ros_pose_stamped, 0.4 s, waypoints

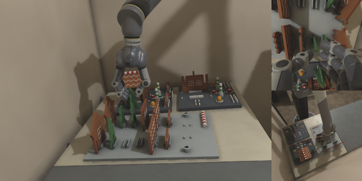R 752 -75 140, 16 -2 -99, 98 -12 16, 14, tips 0 -20 176, 30 17 178, 0 18 178, -30 17 178. Base. Camera 650 856 446, 9 -95 -30, -99 -5 -13
pose: {position: {x: 0.7519, y: -0.0747, z: 0.1397}, orientation: {x: 0.747, y: 0.661, z: 0.051, w: 0.059}}
gripper: {position: 0.0144}
thumb: {thumb_x: 0.0000, thumb_y: -0.0198, thumb_z: 0.1759}
index: {index_x: 0.0303, index_y: 0.0171, index_z: 0.1776}
middle: {middle_x: 0.0000, middle_y: 0.0179, middle_z: 0.1782}
ring: {ring_x: -0.0303, ring_y: 0.0171, ring_z: 0.1780}
base: {forward: 0.0000, left: 0.0000, turn_left: 0.000}

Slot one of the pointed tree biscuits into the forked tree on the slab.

pose: {position: {x: 0.7526, y: -0.0753, z: 0.1279}, orientation: {x: 0.746, y: 0.661, z: 0.052, w: 0.060}}
thumb: {thumb_x: 0.0000, thumb_y: -0.0194, thumb_z: 0.1759}
index: {index_x: 0.0303, index_y: 0.0172, index_z: 0.1776}
middle: {middle_x: 0.0000, middle_y: 0.0180, middle_z: 0.1783}
ring: {ring_x: -0.0303, ring_y: 0.0170, ring_z: 0.1781}
